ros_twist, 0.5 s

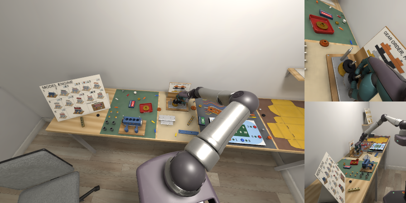R 588 -270 62, 2 1 -100, 90 44 2, 10, tips 18 29 107, 18 64 108, 6 45 65, -10 42 58, -22 41 52. Base. Camera 16 132 879, 61 -16 -78, -25 -97 0

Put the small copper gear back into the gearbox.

twist: {linear: {x: 0.001, y: 0.001, z: 0.010}, angular: {x: 0.00, y: 0.00, z: 0.00}}
gripper: {position: 0.015}
thumb: {thumb_x: 0.000, thumb_y: 0.000, thumb_z: 0.000}
index: {index_x: -0.002, index_y: 0.002, index_z: 0.000}
middle: {middle_x: 0.000, middle_y: -0.001, middle_z: 0.017}
ring: {ring_x: 0.000, ring_y: -0.006, ring_z: 0.011}
little: {little_x: -0.001, little_y: -0.002, little_z: 0.007}
cmd_vel: {linear: {x: 0.000, y: 0.000}, angular: {z: 0.000}}
